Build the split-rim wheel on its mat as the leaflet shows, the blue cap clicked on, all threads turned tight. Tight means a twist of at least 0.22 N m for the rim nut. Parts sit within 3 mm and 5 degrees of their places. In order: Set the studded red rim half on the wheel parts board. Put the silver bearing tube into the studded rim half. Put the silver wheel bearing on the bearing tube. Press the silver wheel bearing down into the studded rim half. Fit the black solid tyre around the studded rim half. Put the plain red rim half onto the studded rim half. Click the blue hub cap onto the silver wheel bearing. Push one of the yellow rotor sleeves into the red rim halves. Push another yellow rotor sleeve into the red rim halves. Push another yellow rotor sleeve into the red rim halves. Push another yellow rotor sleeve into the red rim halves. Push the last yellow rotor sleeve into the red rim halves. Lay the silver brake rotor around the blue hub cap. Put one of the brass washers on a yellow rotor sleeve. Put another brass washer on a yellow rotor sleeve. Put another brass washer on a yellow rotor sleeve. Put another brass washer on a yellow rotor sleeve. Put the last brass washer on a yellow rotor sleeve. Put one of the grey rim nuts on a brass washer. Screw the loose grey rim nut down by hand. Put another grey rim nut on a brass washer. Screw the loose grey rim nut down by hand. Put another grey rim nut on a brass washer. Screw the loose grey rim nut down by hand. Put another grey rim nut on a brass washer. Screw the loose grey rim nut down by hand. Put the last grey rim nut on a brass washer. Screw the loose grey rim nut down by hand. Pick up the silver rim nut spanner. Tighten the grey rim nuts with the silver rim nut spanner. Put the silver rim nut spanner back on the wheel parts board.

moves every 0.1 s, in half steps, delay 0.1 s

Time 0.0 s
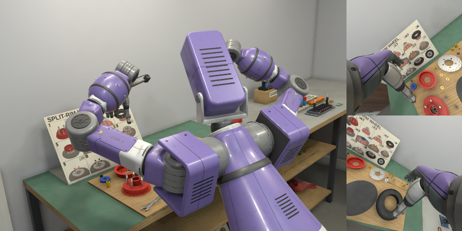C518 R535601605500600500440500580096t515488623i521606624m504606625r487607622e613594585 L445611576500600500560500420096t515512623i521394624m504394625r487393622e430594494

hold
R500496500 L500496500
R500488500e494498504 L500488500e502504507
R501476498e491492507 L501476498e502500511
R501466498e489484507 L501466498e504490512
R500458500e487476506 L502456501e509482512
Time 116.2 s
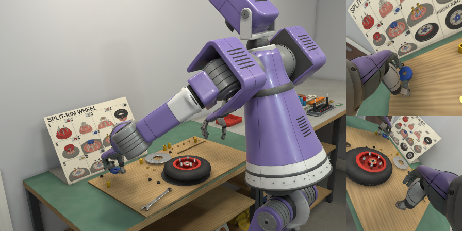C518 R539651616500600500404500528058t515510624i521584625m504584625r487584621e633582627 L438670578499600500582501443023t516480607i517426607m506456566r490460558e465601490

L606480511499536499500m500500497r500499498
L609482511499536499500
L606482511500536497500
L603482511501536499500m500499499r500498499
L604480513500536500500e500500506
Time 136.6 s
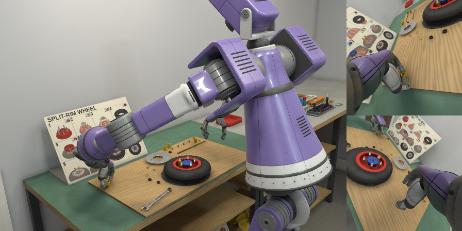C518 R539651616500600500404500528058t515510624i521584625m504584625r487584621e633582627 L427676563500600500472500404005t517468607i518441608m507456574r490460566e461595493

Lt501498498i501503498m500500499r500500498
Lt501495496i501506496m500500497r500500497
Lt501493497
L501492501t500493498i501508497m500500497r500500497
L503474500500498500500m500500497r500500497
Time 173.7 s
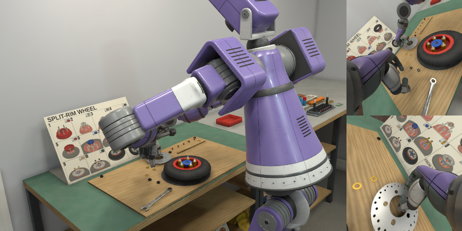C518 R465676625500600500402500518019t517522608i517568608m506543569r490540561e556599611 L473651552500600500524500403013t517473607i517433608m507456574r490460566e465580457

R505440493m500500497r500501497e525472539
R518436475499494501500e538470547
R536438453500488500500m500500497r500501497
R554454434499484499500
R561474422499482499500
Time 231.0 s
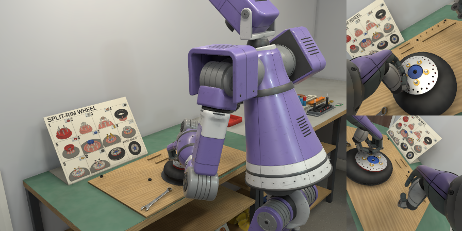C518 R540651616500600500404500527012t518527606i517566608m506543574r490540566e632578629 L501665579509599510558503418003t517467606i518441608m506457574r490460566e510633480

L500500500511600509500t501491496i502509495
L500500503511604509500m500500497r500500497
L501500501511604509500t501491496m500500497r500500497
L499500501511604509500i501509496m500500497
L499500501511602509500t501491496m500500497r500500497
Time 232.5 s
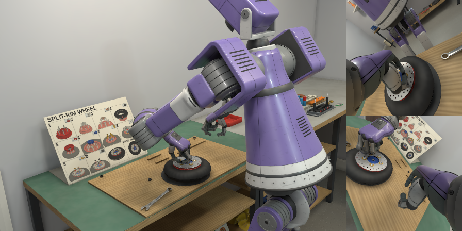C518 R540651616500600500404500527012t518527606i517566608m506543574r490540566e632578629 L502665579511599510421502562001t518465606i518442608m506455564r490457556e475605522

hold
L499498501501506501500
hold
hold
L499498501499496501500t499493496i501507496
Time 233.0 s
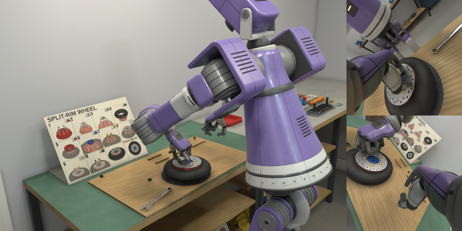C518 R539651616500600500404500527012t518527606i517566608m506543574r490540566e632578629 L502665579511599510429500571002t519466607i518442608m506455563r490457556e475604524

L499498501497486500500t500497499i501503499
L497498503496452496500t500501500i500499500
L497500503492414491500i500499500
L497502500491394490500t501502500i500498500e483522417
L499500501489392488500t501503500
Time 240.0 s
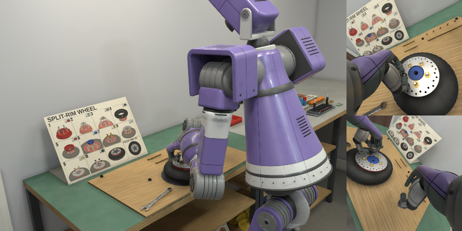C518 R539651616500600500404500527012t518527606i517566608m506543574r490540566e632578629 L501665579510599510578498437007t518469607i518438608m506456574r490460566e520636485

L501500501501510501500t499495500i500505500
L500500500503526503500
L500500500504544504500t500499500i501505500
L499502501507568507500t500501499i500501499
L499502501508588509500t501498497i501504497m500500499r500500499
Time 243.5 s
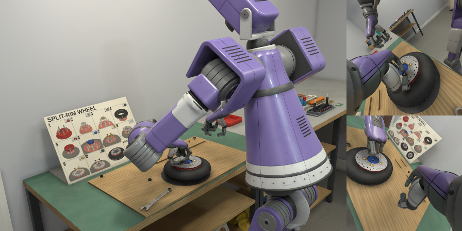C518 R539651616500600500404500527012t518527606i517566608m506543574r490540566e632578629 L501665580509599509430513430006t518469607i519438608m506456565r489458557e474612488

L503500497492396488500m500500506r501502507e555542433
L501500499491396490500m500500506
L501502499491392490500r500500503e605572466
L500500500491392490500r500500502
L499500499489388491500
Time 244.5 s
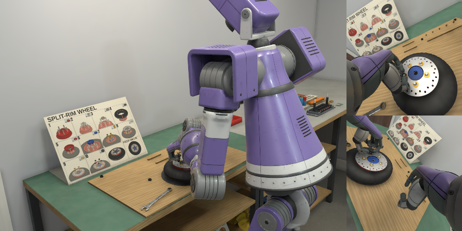C518 R540651616500600500404500527012t518527606i517566608m506543574r490540566e632578629 L501665579510599511579498438006t518468606i518438608m506456574r490460566e521636485

hold
L501500501499504501500t500498500i500502500
L501500501501510501500t500495500i500505500
L499500501503524503500
L499500499504542504500t499498500i500505500
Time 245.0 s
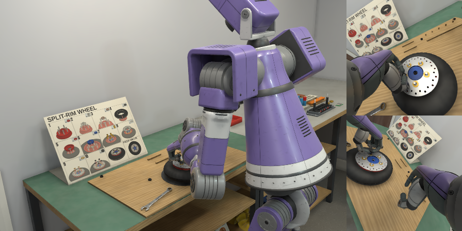C518 R540651616500600500404500527012t518527606i517566608m506543574r490540566e632578629 L501665579510599510573500432002t518466607i518441608m507456574r490460566e518636484

L499502501505568506500t499500499i500501499
L499502501508590509500t500496497i501504497m500500498r500500498e381454460
L499502501511600509500t501492495i502507495m500500497r500500497
L499502501511602509500t501491495i501508496m500500497
L499502501511602509500t501490495m500500497r500500497
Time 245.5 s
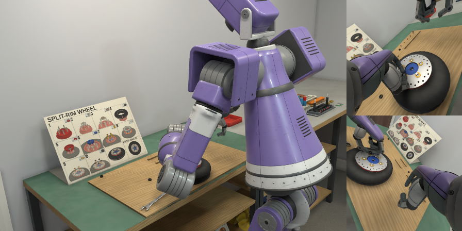C518 R539651616500600500404500527012t518527606i517566608m506543574r490540566e632578629 L501665579509599510503510401002t518466606i519442607m507456571r490460563e490624476

L499502501510600507500m500500497r500500497e410436532
L497502503508602509500m500500497
L497502503509604510500m500500497r500500497
L497502503511604509500
L500502503511602509500m500500497r500499497
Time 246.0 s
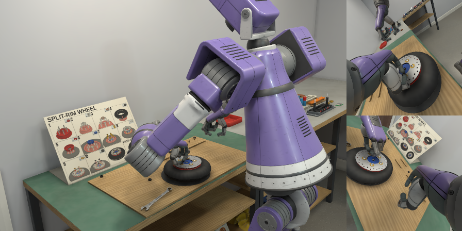C518 R540651616500600500404500527012t518527606i517566608m506543574r490540566e632578629 L502664579510599510423513438002t519466606i518442607m507456567r490460559e474612490

L500500503511604509500
L500500503511604509500
L500502503509604510500m500499498r500499499
L501502501509602510500
L501500501509604510500
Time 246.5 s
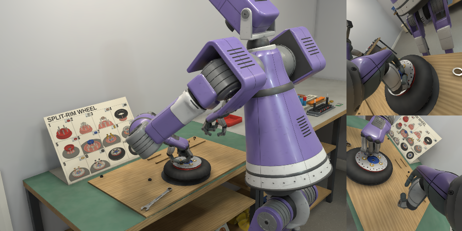C518 R540651616500600500404500527012t518527606i517566608m506543574r490540566e632578629 L502664579510599510404507526002t519466607i518442607m507455563r490458557e474608513

L501500501509598510500r500499499
L500500503507562507500
hold
hold
hold
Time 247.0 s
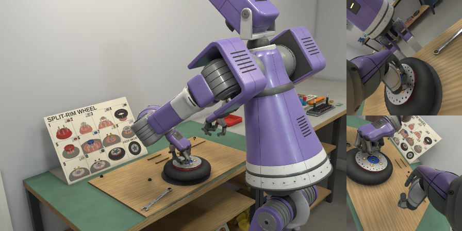C518 R539651616500600500404500527012t518527606i517566608m506543574r490540566e632578629 L502664579510599510426501567002t519466607i518442607m507455563r490457556e475605523

L500502503500496500500t500495498i501504499
L500502503499486499500t500501500i500501500
L500502503495452494500i500499500
L498502504490414493500t500502500i500498500
L497502503488396490500t500503500e486522417
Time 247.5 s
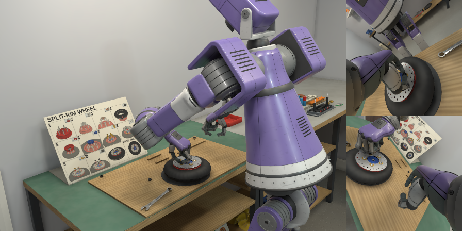C518 R540651616500600500404500527012t518527606i517566608m506543574r490540566e632578629 L502665580510599510408505538004t519467606i518441607m507455563r490457556e474607516

L497500500489392488500t500502500i500499500
L497500500489390488500
L499500499491390490500
L499500499492392488500i500499500m500501503r500501502
L499500499492392488500t499500500i499498500m500500506r500501505
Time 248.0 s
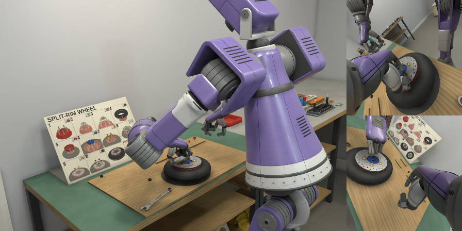C518 R539651616500600500404500527012t518527606i517566608m506543574r490540566e632578629 L501665580509599509418513444006t519469606i518440607m507455564r490457556e474612492

L500502497489392488500m500500506r500501506
L501500499491394490500m500500506r500501506e545532434
L503500500491396490500i500500501m500501505r500501505
L503500500491394490500r500501504e599568469
L500500500492392491500
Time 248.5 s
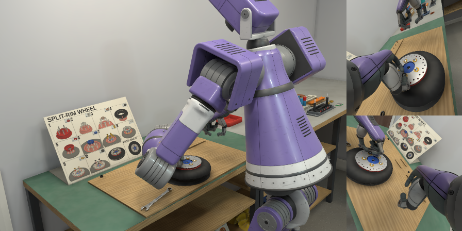C518 R539651616500600500404500527012t518527606i517566608m506543574r490540566e632578629 L501665579511599509501509400006t518469606i518438608m507457573r490459565e488622477

L497500497489390491500m499500502
L497500497489390491500
L500500497489394491500
L503500497490432495500
L501500499494470500500
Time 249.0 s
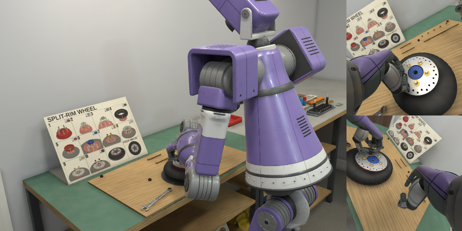C518 R540651616500600500404500527012t518527606i517566608m506543574r490540566e632578629 L501664579511599511578498437006t518469606i518438608m506457574r490460566e519636485

hold
hold
L503502500500504500500t500498500i500503500
L501500501501512501500t500495500i501505500
L500500500503526503500i501505500
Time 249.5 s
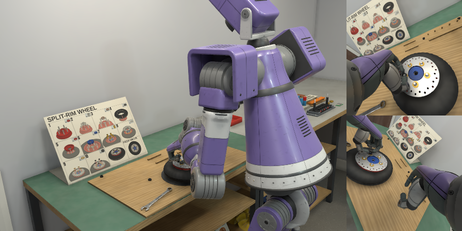C518 R540651616500600500404500527012t518527606i517566608m506543574r490540566e632578629 L501665579510599510578499437003t518467606i518440608m506457574r490460566e519636485

L499500501504542504500i501506500
L499502501507568507500t500501499i500502499e410472461
L499502501508592509500t500497497i500505496m500500498r500500498
L500502500508600509500t501492495i501507494m501500497r500500497
L500500500511604509500t501491495i502509495
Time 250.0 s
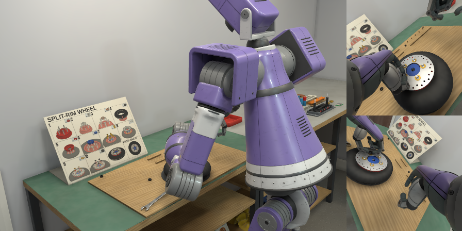C518 R539651616500600500404500527012t518527606i517566608m506543574r490540566e632579629 L501665579509599509523507403002t518467606i518442607m506457573r490460564e496627477

L499500501511604509500t501490496m500500497r500500497
L499500501511604509500m500500497r500500497e407432532
L499500501511602509500m500500497
L499502501511602509500t501491495m500500497r500500497
L500502503511602509500
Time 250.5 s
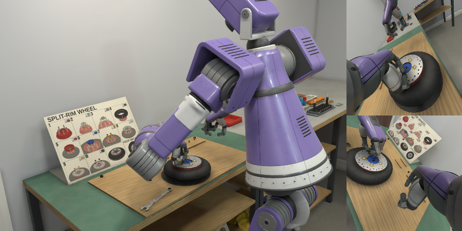C518 R540651616500600500404500527012t518527606i517566608m506543574r490540566e632578629 L501664579510599510435514425001t518466606i520442608m506457568r490460560e474612486

L500502503511604509500m500500497r500499497
L500500503509606510500
L500500503509604510500m500500497r500499498
L501500501509604510500
L501502501509604510500
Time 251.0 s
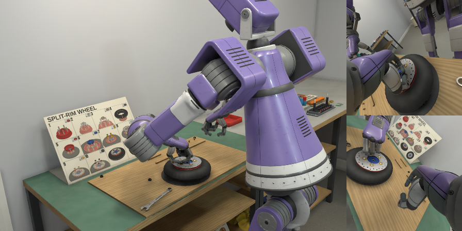C518 R540651616500600500404500527012t518527606i517566608m506543574r490540566e632578629 L502664579510599510401509510002t518466606i520443607m506457564r490458557e473608509

L501502501509604510500m500499499r499499499
L501500501509600510500
L500500503507564507500
hold
hold
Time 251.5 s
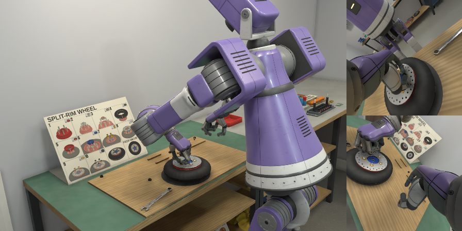C518 R540651616500600500404500527012t518527606i517566608m506543574r490540566e632578629 L502664579510599510427501568002t519466606i520443607m506456563r489457556e475604523

hold
L500502503500498500500t500495497i500504498
L500502503499488499500t500501500i500501500
L498502504496450496500i500499500
L498502504490414493500t500502500i500498500
L497502503488394490500t500503500i500498500e485522419
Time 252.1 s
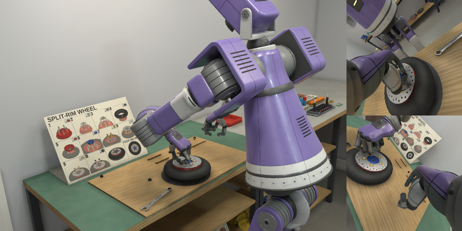C518 R540651616500600500404500527012t518527606i517566608m506543574r490540566e632578629 L502664580510599510413504548003t518467606i520441608m506456563r489457556e474607517

L499500501489392488500t500502500i500498500
L497500500489390488500
L499500499489390488500i500498500m500500501r500500501
L499500499491392490500i499499500m500501505r500501505
L499500499491390490500m500502507r501503506
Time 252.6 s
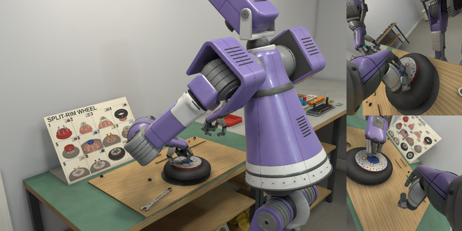C518 R539651616500600500404500527012t518527606i517566608m506543574r490540566e632578629 L501665580510599509412513454007t518469606i520438608m506456564r489457556e473612492

L499500499492394488500m500501507r501502507
L501500499492394488500t499499500m500500506r500501505e551538428
L501500499491396490500i499499500m500499504r500500504
L501500499491392490500e602570466
L500500500491390490500
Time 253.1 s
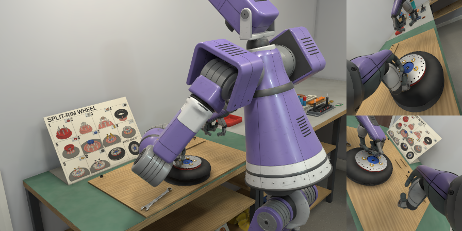C518 R539651616500600500404500527012t518527606i517566608m506543574r490540566e632578629 L501665579511599509489510401006t518468606i518438608m506457573r490460565e487622477

L499500499489388491500
L499500499489390491500
L500500497489394491500
L500500497490430495500
L500500497494470500500
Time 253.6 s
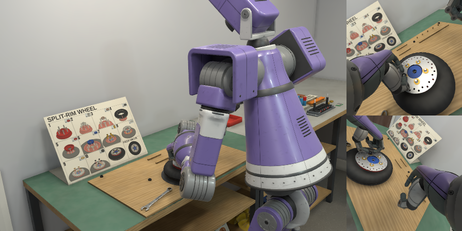C518 R540651616500600500404500527012t518527606i517566608m506543574r490540566e632578629 L501664579511599511575499434006t517468606i518437608m506456574r490460566e519636485

hold
hold
L501500501500504500500t500498500i500502500
L501500501501510501500t500495500i500505500
L499500501503524503500
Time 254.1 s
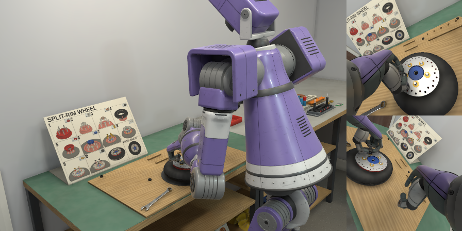C518 R540651616500600500404500527012t518527606i517566608m506543574r490540566e632578629 L501665579510599510578498437005t517467606i518438608m506456574r490460566e519636485

L500502500504544504500i501505500
L499500501507570507500t500503500i501505500
L499502501508592509500t500501499i500502499
L499502501511602509500t501498498i501503498m500500499r500500499
L500502500511602509500t500496498i500502498m500500497r500500498
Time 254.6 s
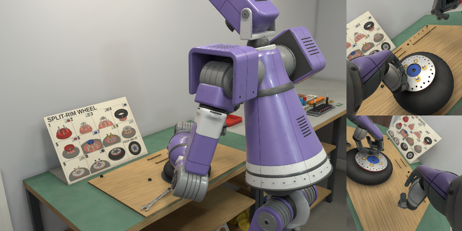C518 R539651616500600500404500527012t518527606i517566608m506543574r490540566e632578629 L501665579510599510531506405003t518468607i518443608m506456574r490460566e497627477

L500500500511604509500t500494498i500504499r500500497
L499500501511606509500i501505498m500500497r500500497
L497500503511604509500t500494497m500500497r500500497
L497502503511604509500t500493497i501506497m500500497e458468566
L499500501511604509500i501507497m500500497r500499498
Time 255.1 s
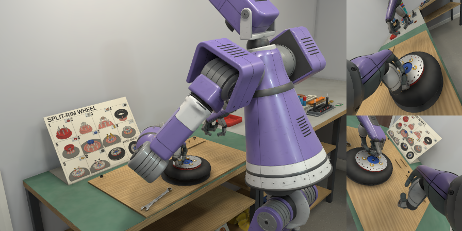C518 R540651616500600500404500527012t518527606i517566608m506543574r490540566e632578629 L501665579510599510442514420002t518467606i519442608m507456569r490460561e474612486

L500500503511606509500t501492496i501507496m500500497r500499498
L500500503509604510500
L500500503509606510500t501491495i501508496m500499498r500499498
L500500503509602510500
L501500501509604510500t500490495i501509496m500499498r500499498
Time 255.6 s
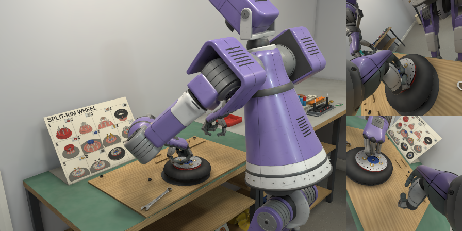C518 R540651616500600500404500527012t518527606i517566608m506543574r490540566e632578629 L502665579510599510401510502002t518466607i518442607m507456565r490458559e473609509

L501500501511604512500
L500500503509596510500
L500500503505562506500m500500499r500499498
hold
hold
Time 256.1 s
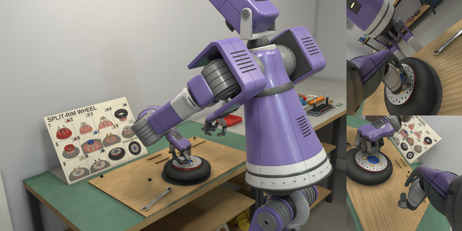C518 R540651616500600500404500527012t518527606i517566608m506543574r490540566e632578629 L502664579510599510428501569002t518466607i518442607m507455563r490457556e476604524

hold
L501500504500498500500t500495497i501505498
L501500504499486499500t501500500i500501500
L500502506496450496500t500501500i500499500e490508471
L498502504492414491500t500502500i500498500
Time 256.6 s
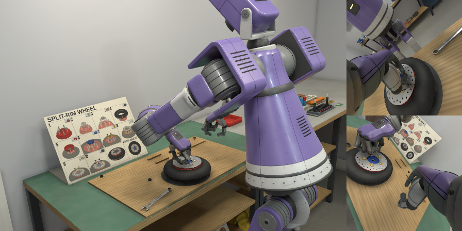C518 R540651616500600500404500527012t518527606i517566608m506543574r490540566e632578629 L502664579510599510422502563002t519466607i518442608m507455563r490457555e475605521

L496500501491396490500t500503500i500498499
L497500500489394488500i500498500
L499500499489392488500t500501500i500498500m500500501r500500501
L499502499489390488500t499500500i499498500m500501503r500501503e498516398
L497500500489388488500m500501507r500502506
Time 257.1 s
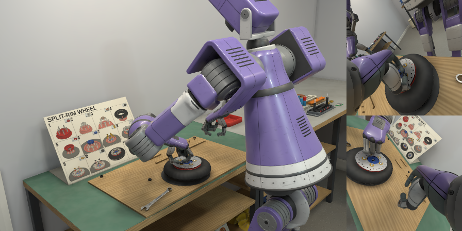C518 R539651616500600500404500527012t518527606i517566608m506543574r490540566e632578629 L502665580510599510404512475007t519469607i518439608m507455564r490457556e473611498

L499500499489390488500m500501507r500503507
L500500497492394488500m500500506r500502506
L501500499492394488500m500500504r500501504e552540427
L501500499491396490500r500500503
L501502499491392490500m500500502e600572464
